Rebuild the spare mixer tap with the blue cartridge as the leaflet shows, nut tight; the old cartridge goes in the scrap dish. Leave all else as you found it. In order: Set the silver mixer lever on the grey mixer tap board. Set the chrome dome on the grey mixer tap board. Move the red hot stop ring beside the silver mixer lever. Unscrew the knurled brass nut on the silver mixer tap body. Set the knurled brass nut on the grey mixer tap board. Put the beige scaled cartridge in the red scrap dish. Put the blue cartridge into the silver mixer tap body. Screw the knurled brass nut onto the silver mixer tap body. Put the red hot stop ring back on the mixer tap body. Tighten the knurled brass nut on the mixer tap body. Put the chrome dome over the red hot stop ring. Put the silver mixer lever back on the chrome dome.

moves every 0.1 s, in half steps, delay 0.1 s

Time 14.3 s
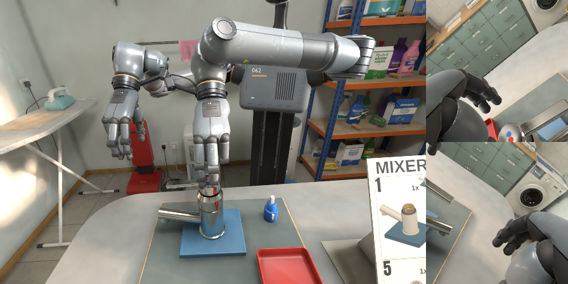C528 R446559361500600500487500401085t517496624i528597625m506598625r487540567e440545469 L494563335500600498496502600064t517494624i527412625m506414625r487460567e581517380

Ri500504500 L500534500t500490500i499510500m500512500
Rm500501500 L500522500t500491500i499510500m500512500
L500512500t500491500i499511500m500512500
Ri500501500 Lt500491500i499513500m500501500
Lt500503499i499507499m500498499
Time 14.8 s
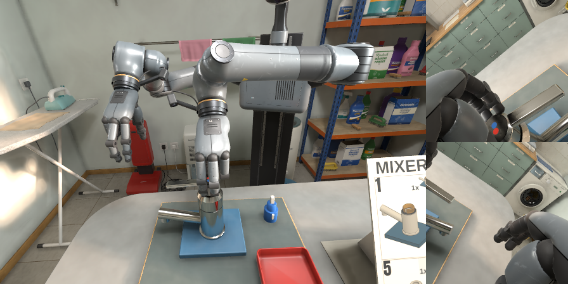C528 R447559361500600500487500401094t517491623i529602625m506602625r487540567e440545469 L494568335500600498496502600039t517483624i526427626m506427625r487460567e581519380

Lt500497499i500503499m500504499r500500499
Lt501490498i500506498m500509498r500500497
Lt501481497i499509498m500511498
L500498504t501481497i499510498m500510497r500500497
L500488504t501481496i499511498m500511497r500500497
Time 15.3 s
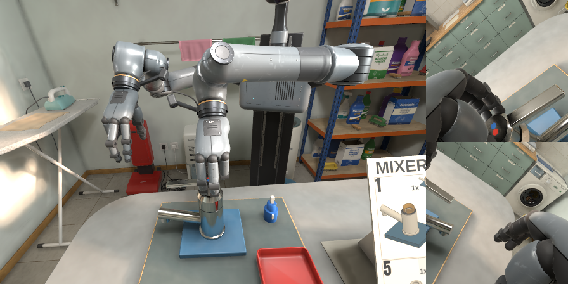C528 R446559361500600500487500401094t517491623i529602625m506602625r487540567e440545469 L494569335500600498496502600038t517482623i526428625m506427625r487460564e581519380

L501474503r500500497
L501456503r500500497
L504450505500504500500r500500497
L520468509500512500500
L541492513500518500500r500499498
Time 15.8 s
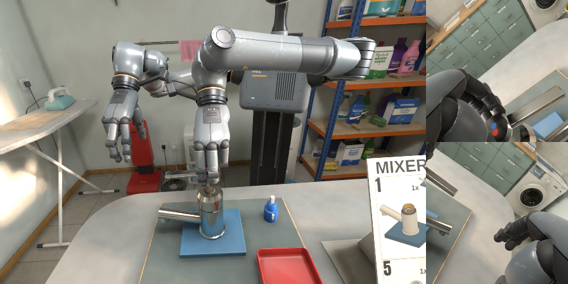C528 R446559361500600500487500401094t517491623i529602625m506602625r487540567e440545469 L494560336500600498499502600037t517482623i526429625m506428625r487460560e584515379

L567516520500520500500
R506500497 L583532526502520501500e608518472
R521500491 L590540530503518499500r500499498e606524480
R539500482 L591544533501518498500
R560502468 L591548533500520500500
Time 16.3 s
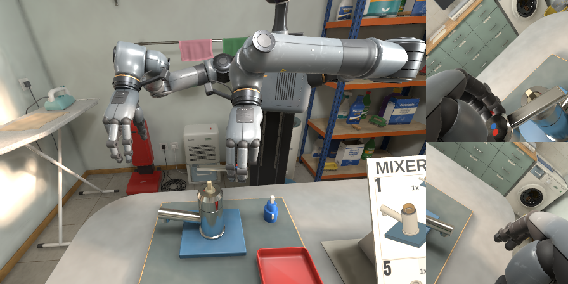C528 R449559359500600500487500401094t517491623i529602625m506602625r487540567e441545466 L515567342500600498517502598037t517482623i526429625m506428625r487458557e612519373

R579504458499500502500 L590548530502522501500
R591504453 L590546530503522499500
R593502452 L590546532503522499500
R593502452498502499500 L590548532501520498500
R593504452 L588548531501520498500
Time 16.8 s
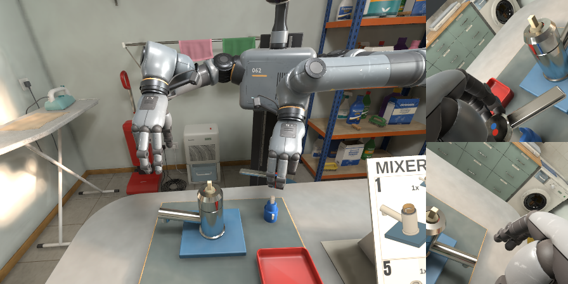C528 R472560347500600500487500401094t517491623i529602625m506602625r487540567e448548449 L540580350499600498537502593037t516482623i526429625m506428625r487458556e641522379

R588504454497500501500 L584552529502520501500
R579504458 L579560526502520501500
R562504469 L565572523500524500500
R540502480 L547576518501524498500
R516500491 L526564511501518498500t503481497i499509498r500499500
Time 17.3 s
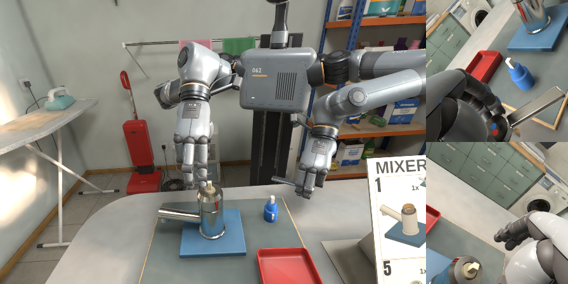C528 R494561336499600499487499401094t517491623i529602625m506602625r487540567e458548435 L562600358499600498558502582037t516482623i526429625m506428625r487458556e660524390

L507548504500510500500
R497500501 L500534500
L500522500
L500510500
hold
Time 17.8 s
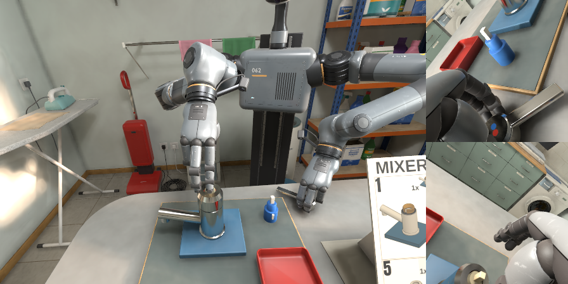C528 R494561335500600499487499401094t517491623i529602625m506602625r487540567e458548435 L562608358499600498561502579037t518483624i526429625m506429625r486457556e660527390

R501500498
hold
R501506498t500504500i500498500m500497500 Lt501486498i500507499m500508498
R502538496t500510500i499493500m500492500e495510509 Lt500495499i500502499m500503499
R503570495t500513500i499490500m500488500 L502504501500498500500t500501500i500499500m500499500
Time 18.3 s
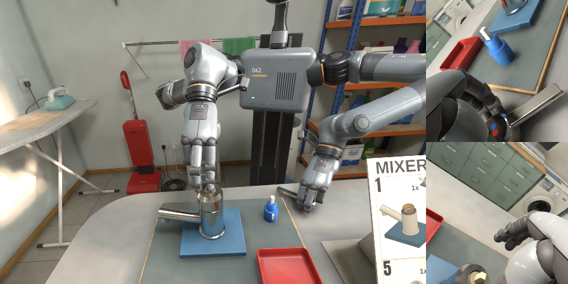C528 R495562335500600498487498401090t517494624i528600625m506600625r487540567e458549436 L562608358499600498561502579038t517483624i526429625m506428625r486457556e660527390

R500576496t500512500i499490499m500488500 L500504500t500501500i500499500m500499500
R501562498t500512500i499490499m500488500 Lt500502500i500498500m500498500
R502540501t500514500i499490500m500488500 L500498500t500502500i500498500m500498500
R501520503t500513500i499488500m500488500 L500492500t500505500i501493500m500493500r500501502
Rt500506500i499488500m500488500 L500484500t500509500i501488500m500489500r500501505
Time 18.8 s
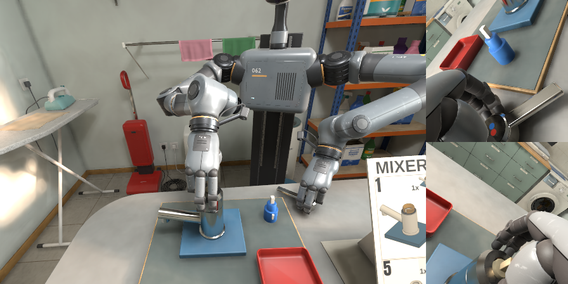C528 R495578334500600499487499401053t517513624i527583625m506582625r487540567e458555438 L562608358499600498561502579044t517486624i526426625m506425625r486457556e660527390

R500504500t500501500i500499500m500498500r500500499 L500478500t500513500i501484500m500485500r500501505
Rt501510499i500498500m500497499r500500498 L500474500t500515500i502484500m500484500r500501505
Rt502519498i500496500m500495498r500500497 L500470500t500509500r500501505
Rt502521497i500494499m500493498r500500497 L500470500r500501504
R500500500t501521497i499491499m500490498r500500497 L500470500r500501503
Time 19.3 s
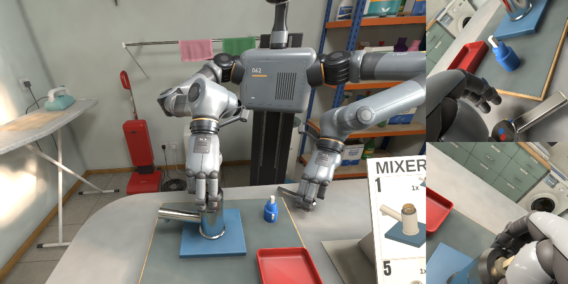C528 R495579335500600498487498401051t517514624i527581625m506580625r487540564e458555438 L563601358499600498561502579082t517503624i528405625m506405625r487459565e662524392

R498490499t501519497r500500497 L498472499
R498476499i499490499r500500497 L498478499
R500454500r500500497 L500484500
R500436500 L500486500500498500500
R499432502r500501497 L494478499500492500500
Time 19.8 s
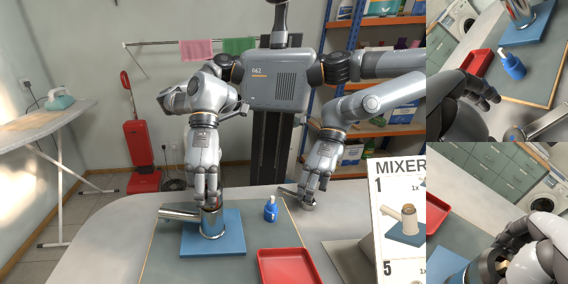C528 R495572334500600499487499401050t517514624i527581625m506580625r487540560e458551436 L562595358499600498561502580082t517503624i528405625m506404625r487460566e662522393

R492440502 L485468494500486500500
R472462510 L464458487500480500500e464492470
R450488517t502519497r500501499 L441450480500476500500
R427512522 L423452475501478498500
R415532527 L415458473501480498500
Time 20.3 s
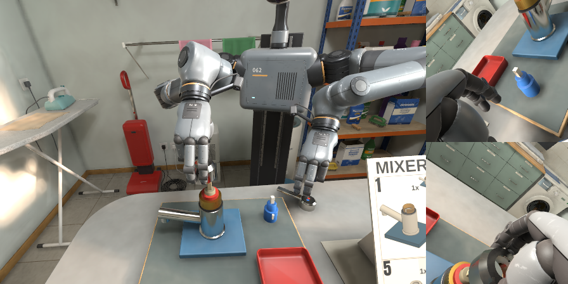C528 R485562338500600498487498401050t517514624i527581625m506580625r487542557e454548440 L551583354499600499544501590082t517503624i528405625m506404625r487460566e650521383

R412542530 L413462472498480499500
R414544529e466510559 L414466470497480501500
R414546529 L414466470499478502500
R415548527 L414466470500478500500
R420556527 L414468470498478499500
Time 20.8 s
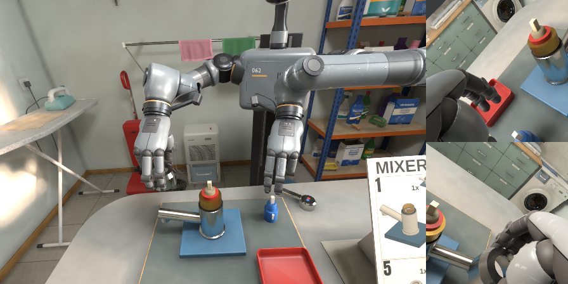C528 R461575346500600498487498401050t517514624i527581625m506580625r487542557e446552456 L526573346500600499525501597082t517503624i528405625m506404625r487460566e623521373

R425562526 L414468470498478499500
R436572522 L413466472499478502500
R448582517 L414466470499478502500
R464588512 L420468471497478501500
R478586507 L430472474497480501500
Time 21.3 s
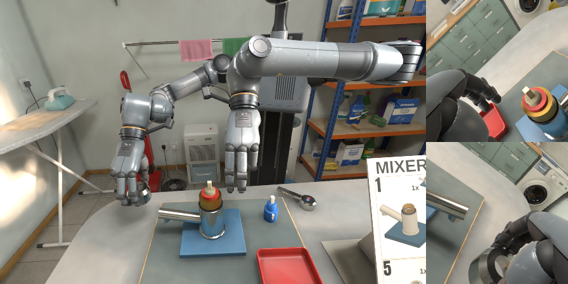C528 R444596352500600499487499401050t517514624i527581625m506580625r487542557e444558466 L502564338500600499504501600082t517503624i528405625m506404625r487460566e593518376

R492568502 L447478481497486501500
R499546502 L466486487497492501500
R502530501 L486492492499496502500
R504522500
hold
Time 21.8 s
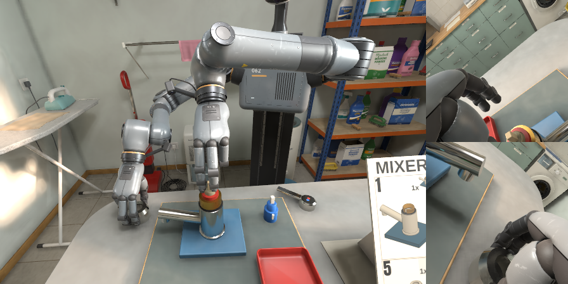C528 R443608352500600498487498401050t517514624i527581625m506580625r487542557e446563467 L494561335500600499496501600082t517503624i528405625m506404625r487460566e581517380

R499506502
hold
L498502499
hold
hold
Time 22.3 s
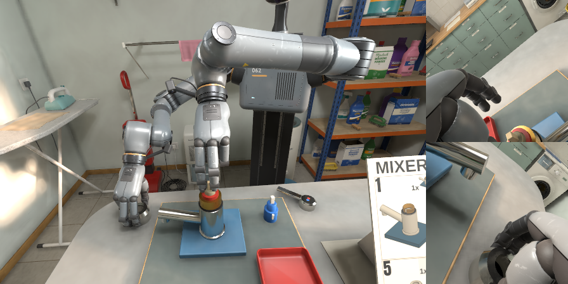C528 R443608352500600498487498401050t517514624i527581625m506580625r487542557e446563467 L494561335500600498496502600082t517503624i528405625m506404625r487460566e581517380

Rt501510499i500495500m500495499 L498528499t500495500i500504500m500505500
R499506502500498500500t500501500i500499500m500499500 L498554499t500489500i499510500m500510500
Rt500499500i500501500m500501500 L498556499t500489500i499511500m500511500
Rt500499500i500502500m500502500 L498546499t500489500i499510500m500512500
Rt500499500i500502500m500503500 L500530500t500490500i499510500m500512500
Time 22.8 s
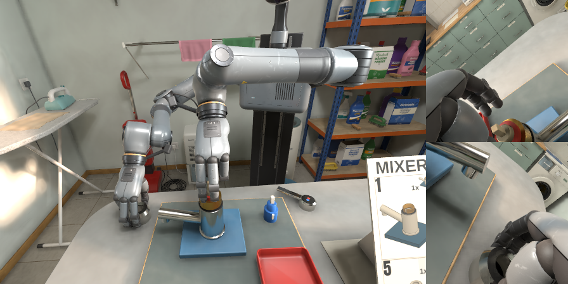C528 R443609352500600498488498401054t517512624i527582625m506582625r487542557e446563467 L494572335500600498496502600058t517491624i527416625m506416625r487460566e581521380

R500496500t500498500i500503500m500503500 L501514503t500490500i499511500m500512500
R500490500t500491500i501508500m500508500r500499503 Lt500491500i499512500m500513500
R500486500t500487500i501513500m500512500r500499505 Lt500491500i499513500m500513500
R502482501t500486500i501513500m500513500r500499505 L500500500t500490500i499512500m500501499
R502480501i501507500r500500506 Li499507499
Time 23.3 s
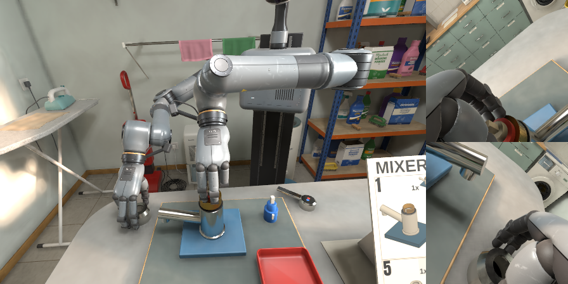C528 R443606352499600498487498401083t516497624i528598625m506596625r487541562e446562467 L494574335500600498496502600032t517478624i525432626m506428626r487460566e581522379

R499478502r500499505 Lt500495498i500504498m500508497
R500476500e494484499 Lt501489497i499508497m500511497r500500497
R500474500 Lt502483495i499512496m500513496
R500474500 L501500503m500510497r500500497
R502474501 L501492503t502482495i499511497m500510497r500500497
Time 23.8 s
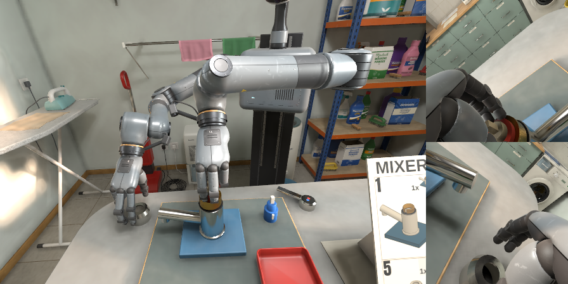C528 R443599352499600498488498401087t516495624i528598625m506598625r487540566e444559467 L494574335500600498496502600029t517477623i525433625m506431625r487460563e581522379

R502474501 L501486503t502483496r500500497
R500478500 L501478503t501486497r500500497
R500480500 L501472503m500509497r500500497
R499482502 L501454503t501490497m500510497
R501484503 L503440504t501489497r500499498
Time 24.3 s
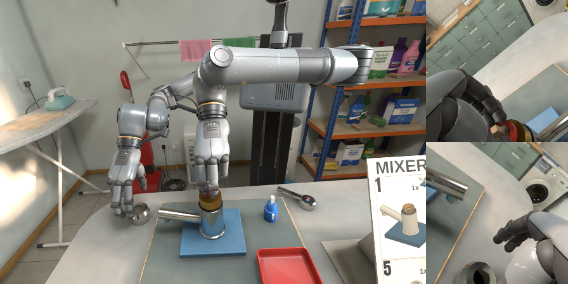C528 R443594352500600498488498401087t516495624i528598625m506598625r487540566e444557467 L494567335500600499496501600020t517472623i525438624m506434624r487460559e581519380

R501490503 L518446505
R502492501 L537468506r500499499
R506480497 L566494508r500499499
R518464492 L589516511r500499499
R544450485 L601530515
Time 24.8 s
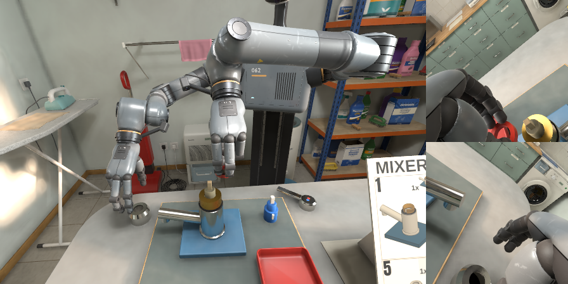C528 R446588351500600498487498401087t516495624i528598625m506598625r487540566e443555466 L510562338500600498496502600019t517473623i525439623m506435624r487458557e596515375

R566442478 L602538516e600520483
R577446475 L600544517503500499500
R586452471 L600546517
R588458472500502500500 L598544516
R590458471 L598542516
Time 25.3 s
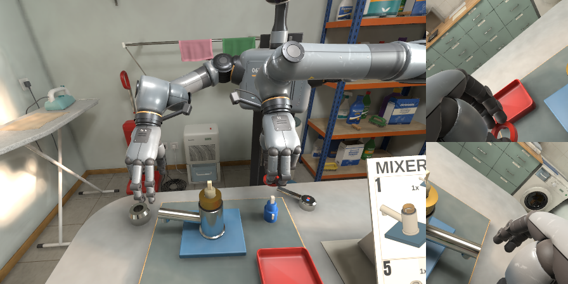C528 R468574343499600498487498401087t516495624i528598625m506598625r487540566e447553454 L537574342499600498497502600019t517473623i525439623m506435624r487458557e624519374

R592458472 L600542517503500499500
R590458471e529478441 L600544517
R585462473 L598544516
R577466475 L597542518
R558474481 L593540518
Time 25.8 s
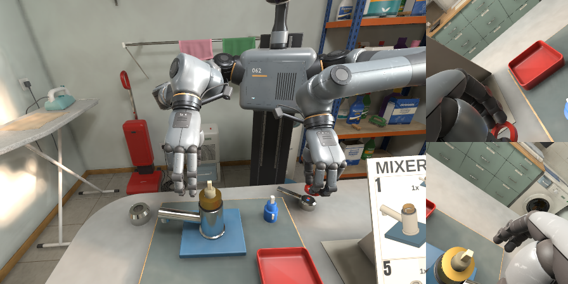C528 R491564336499600498487498401087t516495624i528598625m506598625r487540566e456549438 L565586346500600499497501600019t517473623i525439623m506435624r487458557e649520383

R538482488 L585536516
R518492496 L564528512
R503498499 L539518507
L519508503
L504502500
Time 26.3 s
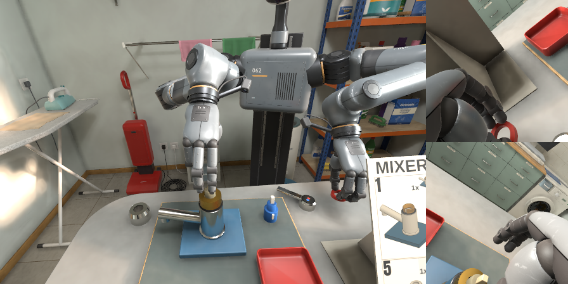C528 R495562335500600498487498401087t516495624i528598625m506598625r487540566e458547435 L577591348500600499497501600019t517473623i525439623m506435624r487458557e661519392

hold
hold
R500536500t500502500i500498500m500498500
R500570500t500508500i499493500m500492500
R500576500t500512500i499489500m500489500 L500500500
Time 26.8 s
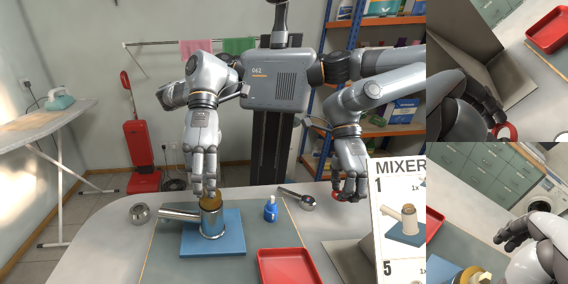C528 R495571334499600498487498401077t516500624i528593625m506593625r487540566e458551436 L577591348500600499497501600019t517473623i525439623m506435624r487458557e661519392

R500558500t500511500i499490500m500488500
R502538501t500511500i499490500m500488500
R502520501t500511500i499490500m500488500
Rt500510500i499489500m500488500
Rt500509500i499488500m500487500
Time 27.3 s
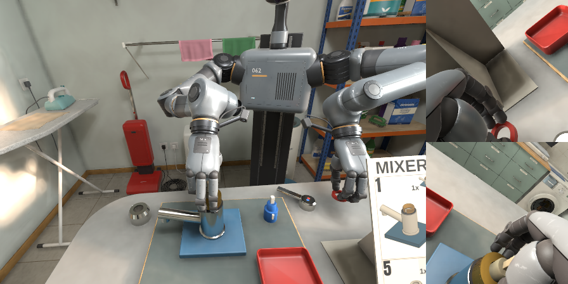C528 R495579334500600498487498401047t516515624i526578625m506577625r487540566e458556438 L577591348500600499497501600019t517473623i525439623m506435624r487458557e661519392

Rt500498500i500495500m500499500
R499500502t501512498i500496498m500494497r500501499
Rt502527494i499490497m500488495r500500497
Rt504536490i499485496m500483494
R499500502500492500500r500500497
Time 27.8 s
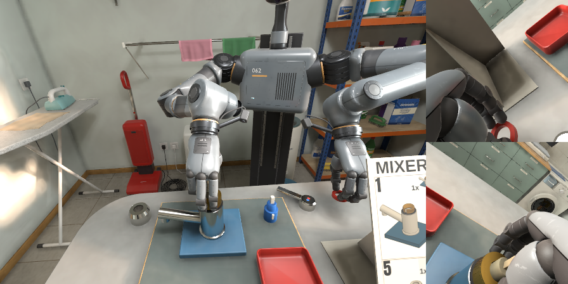C528 R495579334500600498488498401042t516517623i526575624m506575625r487540564e458556438 L577591348500600499496501600019t517473623i525439623m506435624r487458557e661519392

R497498501500480500500t504536489i498481496m500479493r500500497
R498498499500462500500r500500497
R500500500500448500500r500500497
R499500502500432500500
R500500500501422498500r500501497
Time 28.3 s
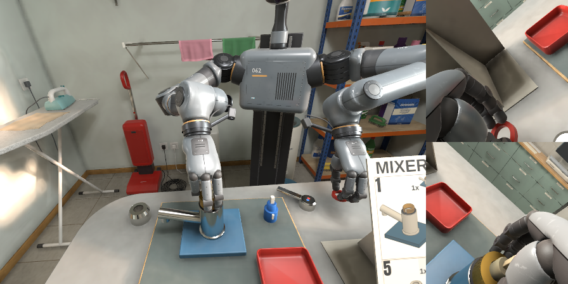C528 R495579335500600498528498404041t517517624i526575625m506575625r487540560e456554440 L577591348500600499497501600019t517473623i525439623m506435624r487458557e661519392

R498500499501426498500
R500500500500436500500
R500500500500462500500t502536489r500501499
hold
R500500500500498500500
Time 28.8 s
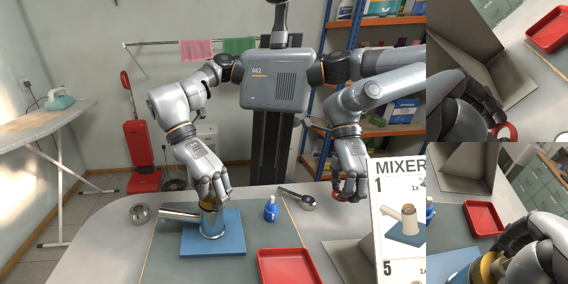C528 R495579335501600499567498426041t517517624i526575625m506574625r487542557e458551436 L577591348500600499497501600019t517473623i525439623m506435624r487458557e661519392

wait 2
Rt501528493i499486497m500485495r500501499
R501500498500498500500t500510499i500495500m500495499r500501500
R506498492t500499500i500501500m500501500r500499500
R512496482t500499500r500499501
R513496455t500500499i500503500m500503500
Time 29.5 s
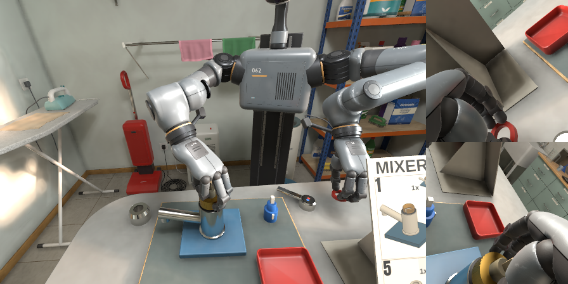C528 R495579333501600499568498427048t518510624i526575625m506575625r487542557e459550435 L577591349500600499497501600019t517473623i525439623m506435624r487458557e661519392

R513496430t499503499i500504500m500503500
R529496429t500506500i501506500m500506500r500500501 L505502496502498501500
R552496446t502504500i501510500m500510500r500499505
R563496479t505498501i501514500m500514500r500498506
R559496509t504493501i501511500m500511500r500499506
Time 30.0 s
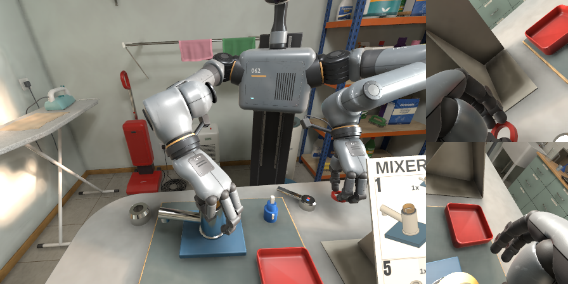C528 R502579319502600499568499427061t515507623i527584625m506584625r487541560e472545423 L577592348500600500496500600019t517473623i525439623m506435624r487458557e661519392

R539498537t504492501m500507500r500500504e475514521
R513500552t501496500r500500503 L494498503
R485502553
R462502546t499493499 L496500500501502498500
R443502522t497491499
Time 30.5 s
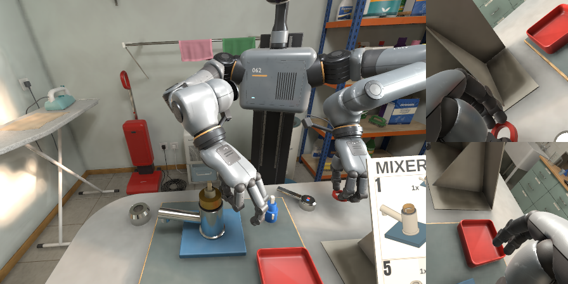C528 R507578330501600498568498427071t522506625i528593625m506593625r487540566e463550431 L578591348500600500496500600019t517473623i525439623m506435624r487458557e661519392

R435502495t494491498
R446502465t491494498
R472502442t491500499 L500502496500500500500
R509500441t492504500
R542496452t495505500 L508502498
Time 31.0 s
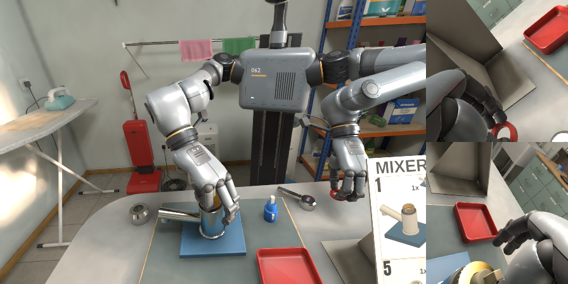C528 R497578323502600499568498426083t514494622i528593625m506593625r487540566e468546426 L576591348500600500497500600019t517473623i525439623m506435624r487458557e661519392

R560494477t499506501
R562496506t503506501 L503498504500498500500
R545498535t507504501
R523500555t509501501e456520536
R490502558t508497501 L496498503
